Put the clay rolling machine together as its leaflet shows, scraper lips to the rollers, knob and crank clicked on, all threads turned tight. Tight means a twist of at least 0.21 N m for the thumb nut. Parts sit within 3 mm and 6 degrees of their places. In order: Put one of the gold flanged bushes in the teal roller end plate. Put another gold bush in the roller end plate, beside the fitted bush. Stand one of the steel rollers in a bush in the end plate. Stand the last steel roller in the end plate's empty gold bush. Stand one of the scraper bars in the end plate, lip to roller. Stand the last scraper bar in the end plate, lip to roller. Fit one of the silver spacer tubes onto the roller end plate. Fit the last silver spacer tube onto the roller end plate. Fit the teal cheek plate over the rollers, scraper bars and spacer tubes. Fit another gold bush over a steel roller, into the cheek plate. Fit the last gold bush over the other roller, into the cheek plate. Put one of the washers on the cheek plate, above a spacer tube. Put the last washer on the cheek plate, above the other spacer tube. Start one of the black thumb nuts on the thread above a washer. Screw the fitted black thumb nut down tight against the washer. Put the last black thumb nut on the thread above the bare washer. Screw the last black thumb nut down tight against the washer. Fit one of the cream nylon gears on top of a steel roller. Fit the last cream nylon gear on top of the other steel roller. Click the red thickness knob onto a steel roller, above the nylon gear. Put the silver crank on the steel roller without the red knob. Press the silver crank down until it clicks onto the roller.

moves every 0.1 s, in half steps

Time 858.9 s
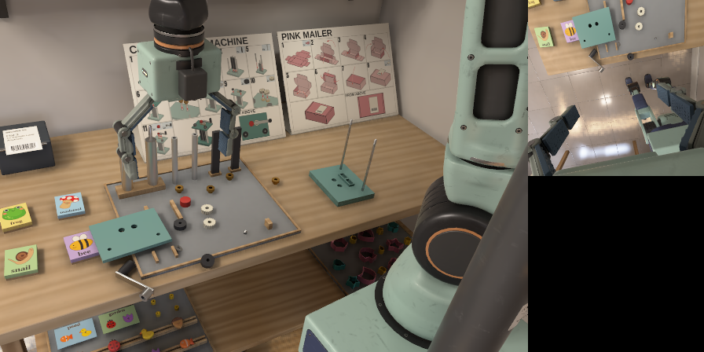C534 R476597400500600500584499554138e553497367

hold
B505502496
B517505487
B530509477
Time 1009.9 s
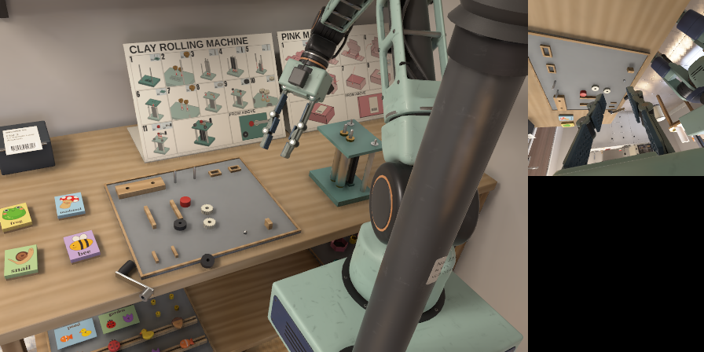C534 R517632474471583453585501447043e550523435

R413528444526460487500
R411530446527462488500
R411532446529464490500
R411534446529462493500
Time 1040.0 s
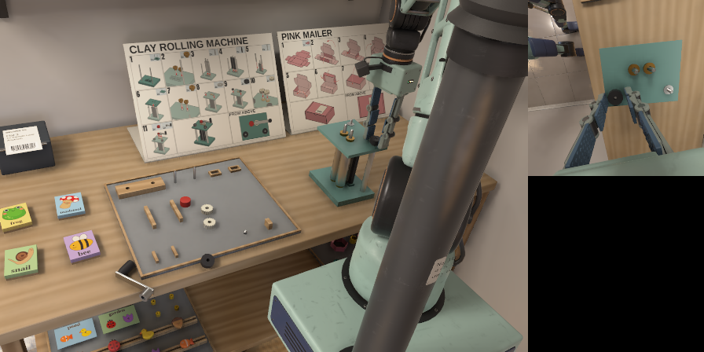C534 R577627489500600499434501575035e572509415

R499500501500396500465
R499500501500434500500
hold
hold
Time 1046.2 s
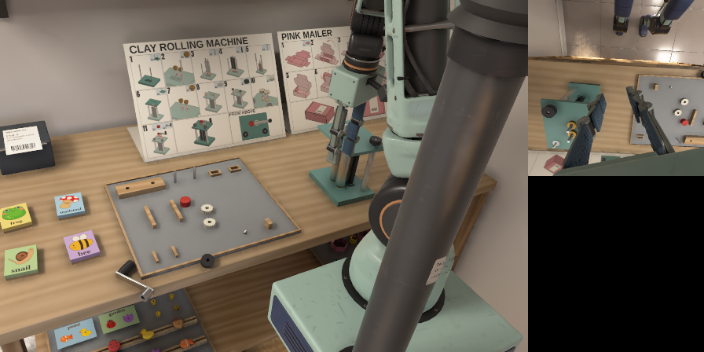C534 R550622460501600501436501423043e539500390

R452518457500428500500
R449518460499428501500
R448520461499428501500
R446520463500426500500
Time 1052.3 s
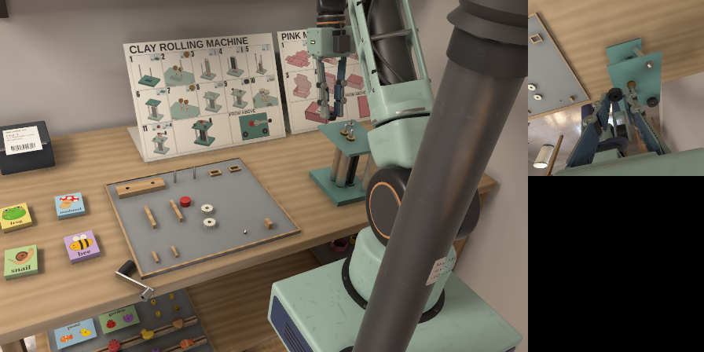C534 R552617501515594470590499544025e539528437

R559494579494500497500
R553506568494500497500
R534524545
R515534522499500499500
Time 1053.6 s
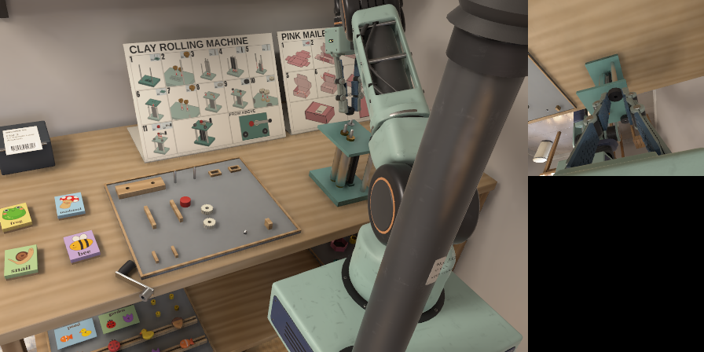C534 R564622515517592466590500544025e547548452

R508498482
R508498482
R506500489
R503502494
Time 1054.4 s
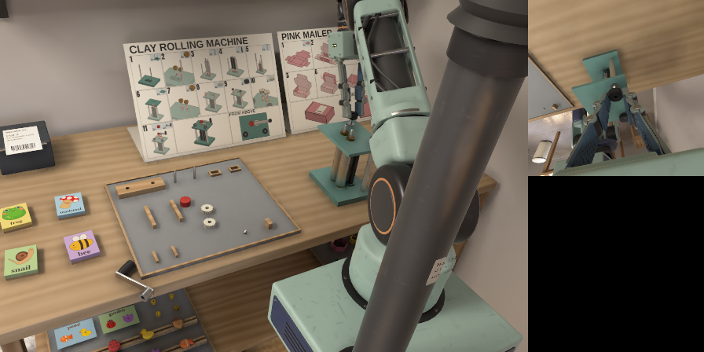C534 R566623512517592466590499544025e547543449

R500508500
R500508500
R500510500
R499510501
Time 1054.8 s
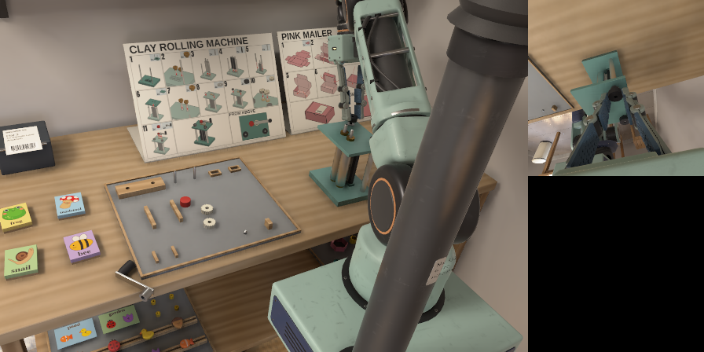C534 R566625511517592466590499544025e547543449

R499506501
R499506501
hold
hold
R499502501500500500510
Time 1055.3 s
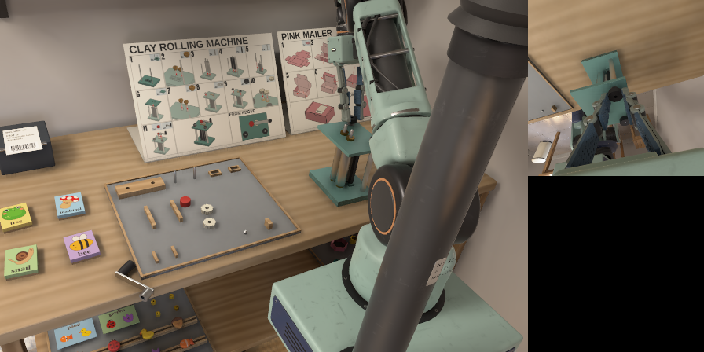C534 R566626511517592466590499544025e546544449

R499502501500500500509
hold
R501500499
R501500499508500503500
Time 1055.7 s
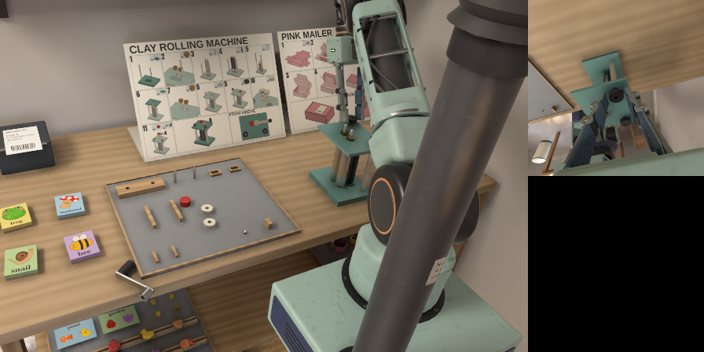C534 R565626511517592466590499544034e546544449

R503502500519500509500
R501500499529500514500
R502498496531500515500
R500498497531500515500
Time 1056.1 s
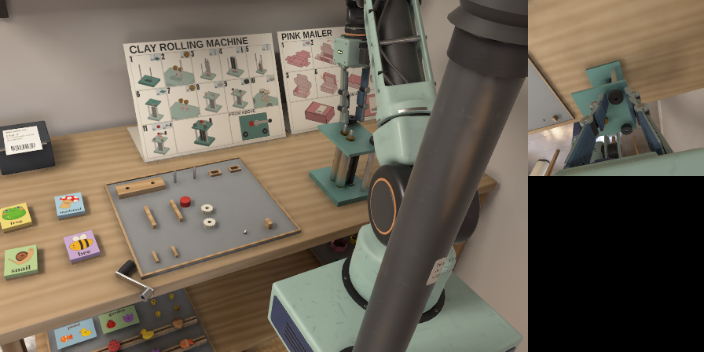C534 R566626511509598483590499544034e548530440

R500500500531500515500
R501500499524474514500
R500498497510428507500
R500500500501396501500
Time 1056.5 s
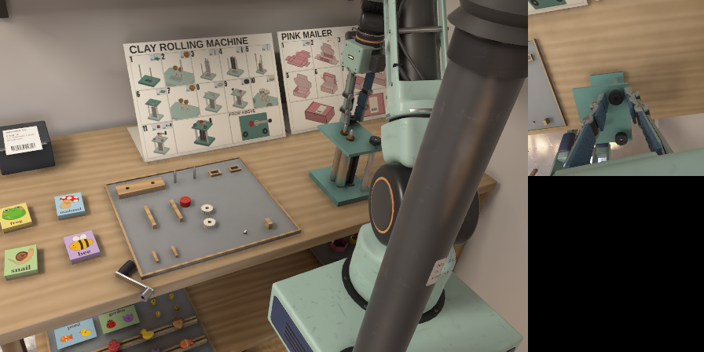C534 R566626511501600500576500565034e553520432

R500500503500384500500
R501500501500382500500
R501500499500384500500e523498498
R500500500500384500500
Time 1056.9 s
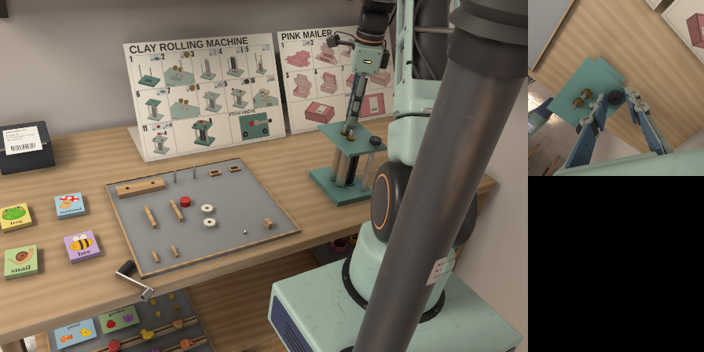C534 R566626511501600500511500599034e559519431

R500500500500382500500
R500500500500384500500
R500500500500384500500
R500502500500410500466
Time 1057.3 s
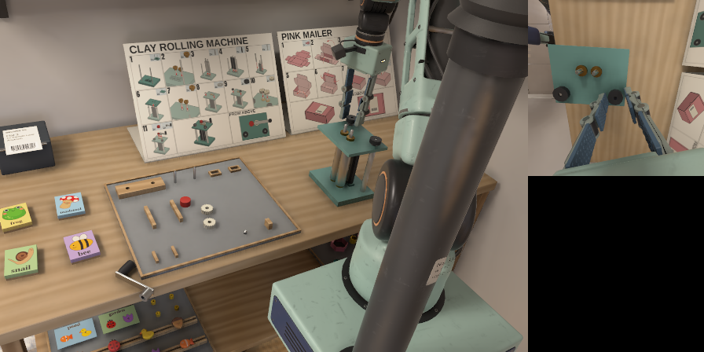C534 R566626511501600500423501564034e565519431

R500500500500456500500
hold
hold
hold
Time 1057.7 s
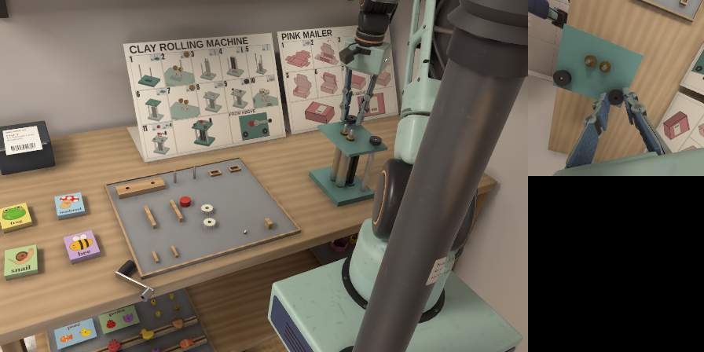C534 R566627511501600500412501548026e566519431

hold
hold
hold
R499500501500548500500
R499502501500598500500
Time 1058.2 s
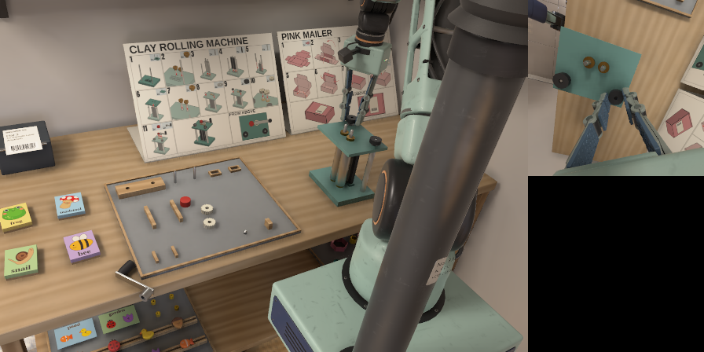C534 R566627511501600499420501560026e565519431

R499502501500618500500
R499502501500620500500
R499502501500620500500
R499502501500618500500
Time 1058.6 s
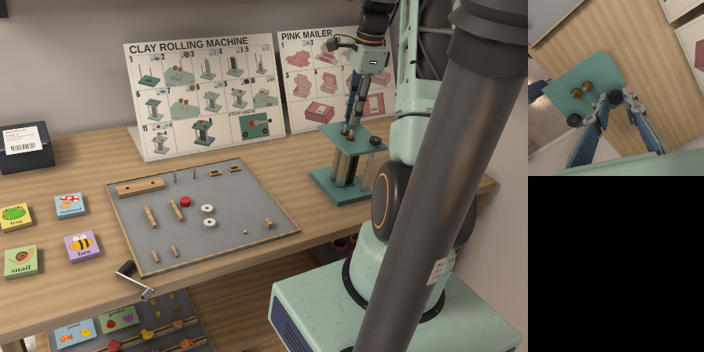C534 R566627511501600499496501600026e560519431

R499502501500618500500e463502504
R499502501500620500500
R499502501499620499500
R499502501500620500500
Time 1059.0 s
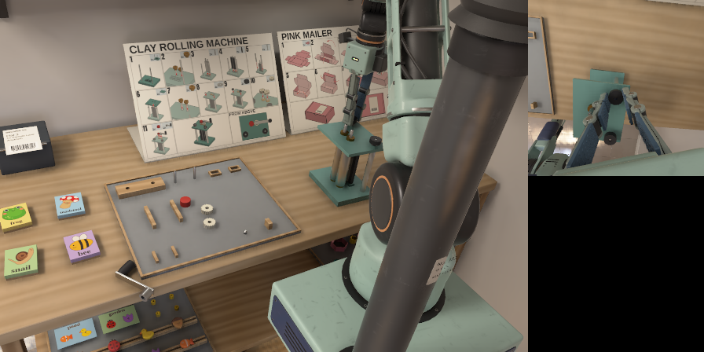C534 R566627511501600499575500567026e552520432

R499502501500620500500
R499502501500622500500
R499502501500620500500
R499502501500620500500
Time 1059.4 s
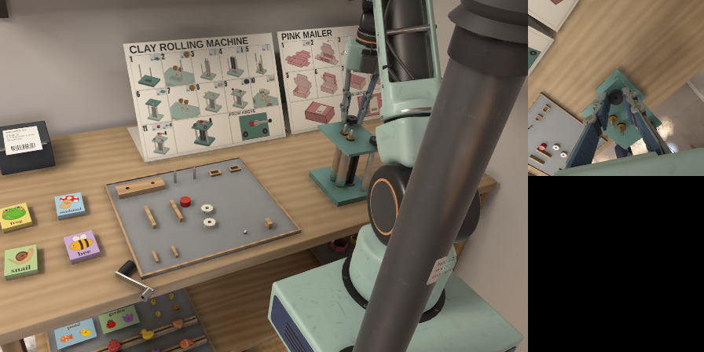C534 R566626510500600499599500484026e546521432

R499502501500620500500
R499502501500618500500
R499502501500618500500e462516506
R499502501500618500500
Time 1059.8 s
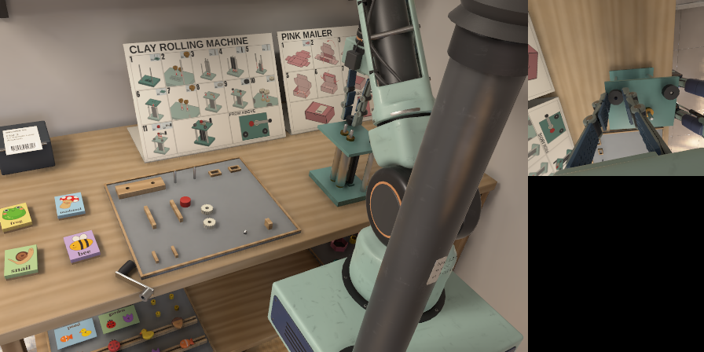C534 R566626511500600500550500413026e539523433

R499502501500620500500
R500502503500618500500
R500502503499618499500
R499502501499618499500
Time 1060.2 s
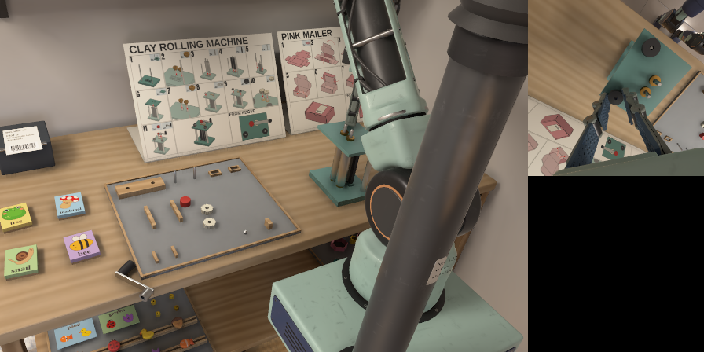C534 R566626511501600500463500407026e532527434

R499502501500618500500
R499502501500618500500e464528506
R500500503500618500500
R500500503500618500500
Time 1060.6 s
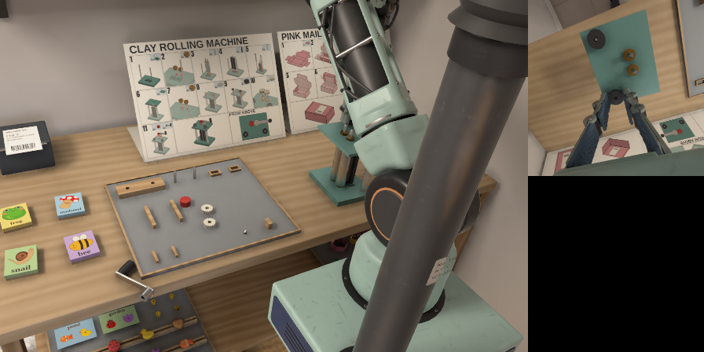C534 R566626511501600500405501470026e525533436

R499500501500618500500
R499500501500610500500
R499500501500568500500
R499500501500524500500
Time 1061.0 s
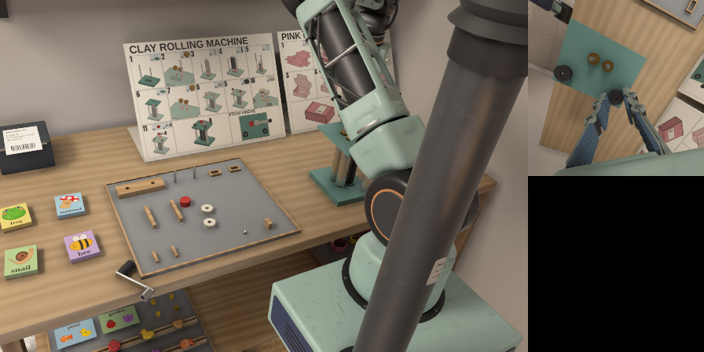C534 R566626511502600500409502542026e521537437

hold
hold
R499500501500500500510
R499500501500500500509
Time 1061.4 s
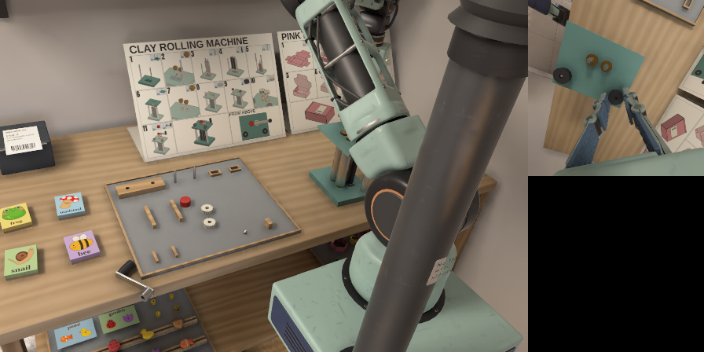C534 R566626511501600500410501544029e521537437

hold
hold
R501502499499474499500
R500502500500428500500e510488496
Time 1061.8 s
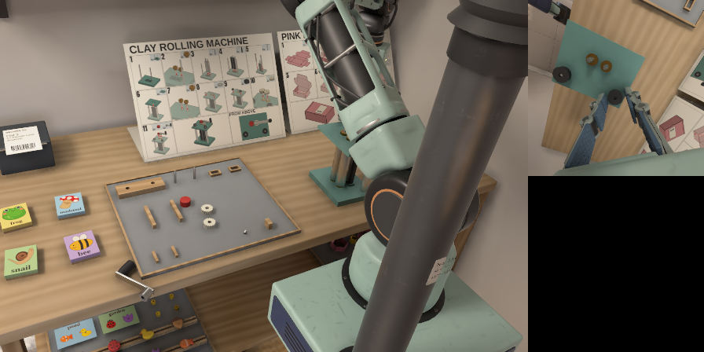C534 R566627511502600500407502537035e521537437

R500500500500396500500
R501498499500386500500
R500498500500386500500
R500500500500386500500
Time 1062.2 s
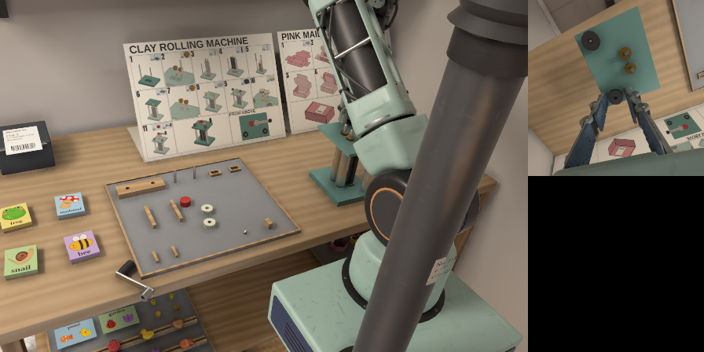C534 R566626511502600500409501458035e526532436

R500500500500386500500
R500500500500386500500
R500500500500384500500e526482495
R499500499500386500500
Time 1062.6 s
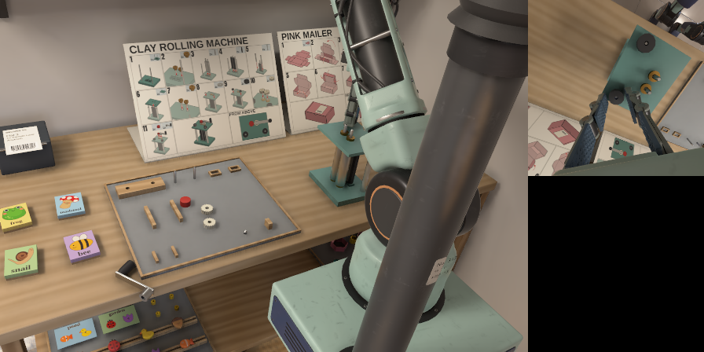C534 R566627511501600500474500404035e533527434

R500500497500388500500
R501498499499386501500
R501500499499386501500
R501500501500386500500
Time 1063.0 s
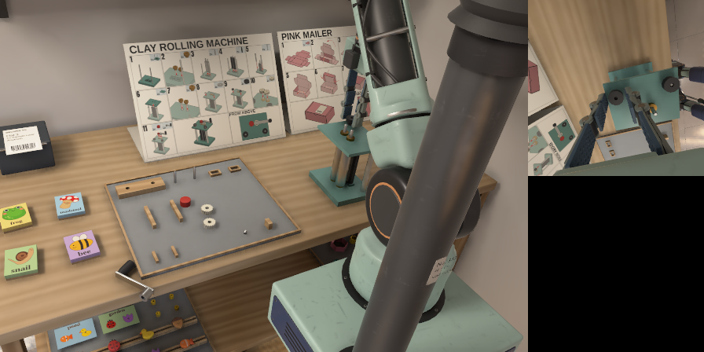C534 R566627511501600499555499417035e540524433

R500500500500386500500
R500498500500386500500
R500500500500386500500
R500500500500386500500
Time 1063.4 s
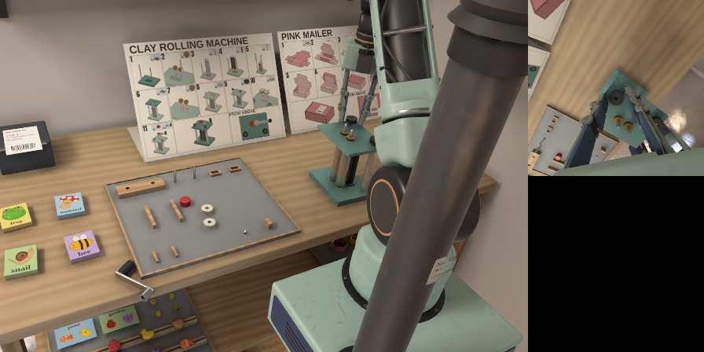C534 R566627511501600499599499488035e547521432

R501500501499386501500e524496499
R501500501499388501500
R500502500500386500500
R500500500500386500500
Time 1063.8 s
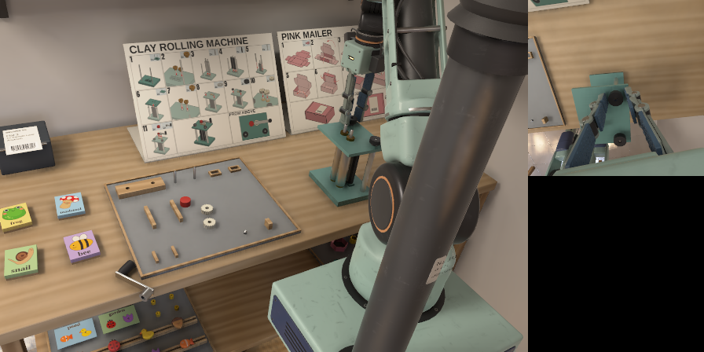C534 R566627511501600499574500567035e552520432

R500500500500386500500
R500500500500386500500
R500500500500386500500
R500500500500386500500
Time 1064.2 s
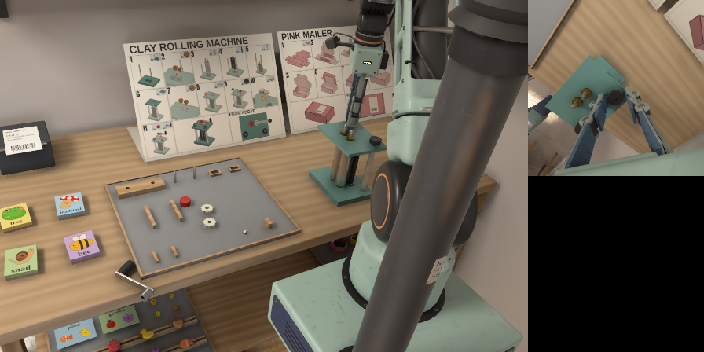C534 R566627511502600499497501600035e559519432

R499500501499388501500
R499500501499386501500
R500500500501386501500
R500500500501386501500
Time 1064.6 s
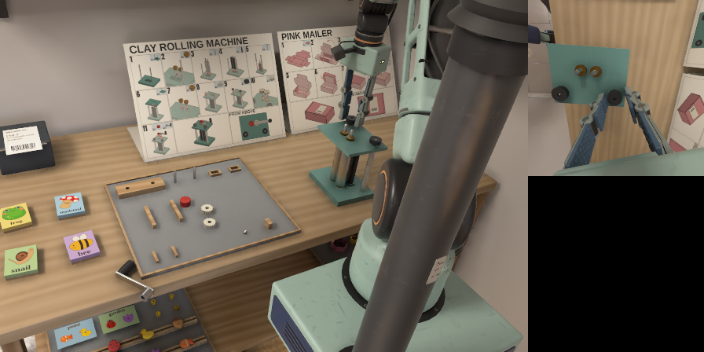C534 R566627511501600499423501563035e565519431

R500498500500412500465
R500500500500458500500
hold
hold
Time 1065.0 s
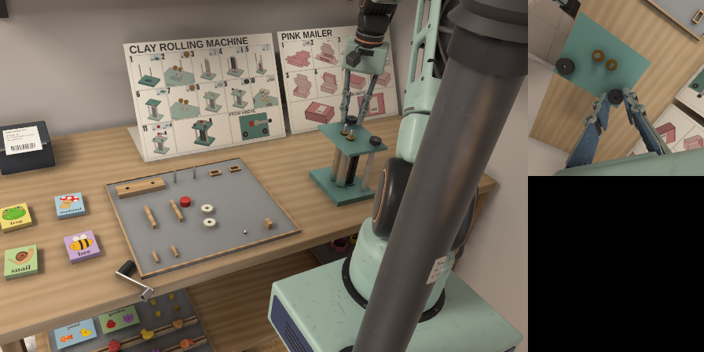C534 R566627511501600500404501528026e568520431

R497500500500500500500
hold
hold
hold
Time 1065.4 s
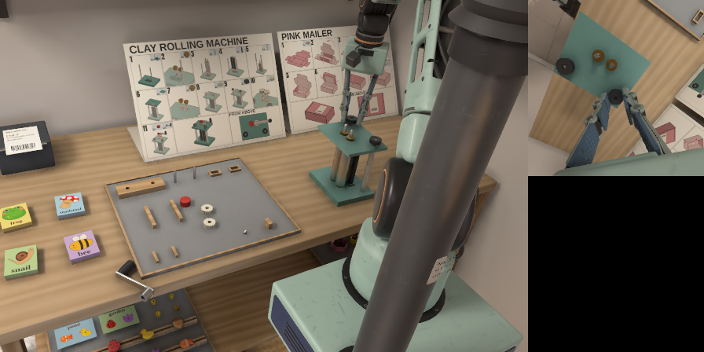C534 R566627511501600500404501528025e568520431

R499500501500548500500e480500502
R500500500500596500500
R499500501500612500500
R497500500500614500500
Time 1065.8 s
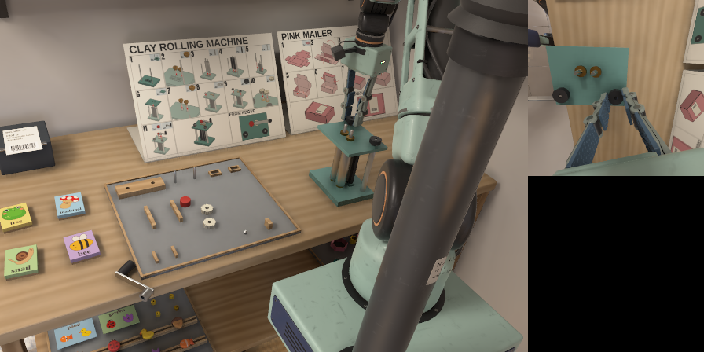C534 R566627511501600499442501581025e564519431

R497500500500614500500
R499500501500612500500
R499500501500614500500
R499500501500616500500
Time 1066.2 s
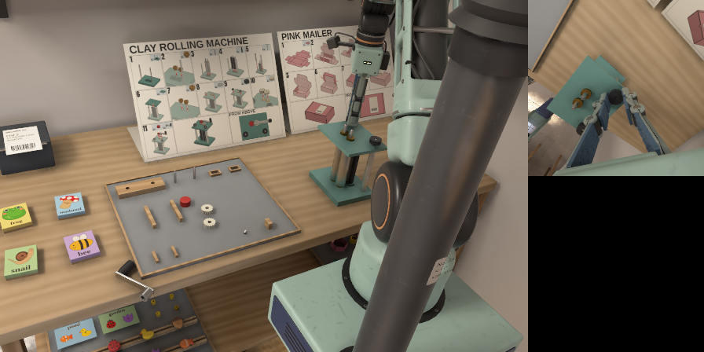C534 R566627511501600499523501597025e558520432

R497500503500614500500
R497500503500612500500
R497500503500614500500
R497500503500614500500e465506503
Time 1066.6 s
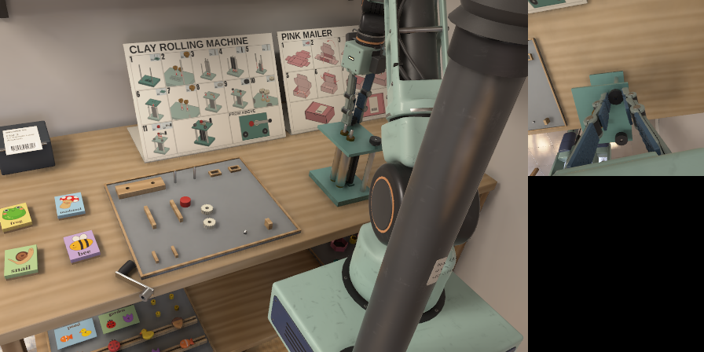C534 R566627510501600499588500547025e552520432

R497500503500614500500
R498500504500614500500
R498500504500614500500
R498500504500614500500
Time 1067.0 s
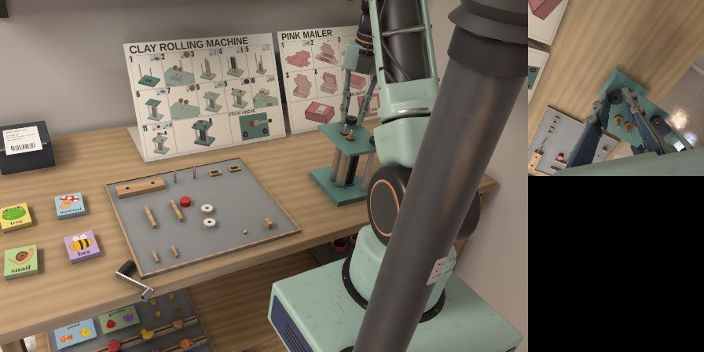C534 R566627510500600499594499465025e545522433

R500500503500614500500
R500500503500614500500
R500500503500614500500
R500500503500614500500e462518506
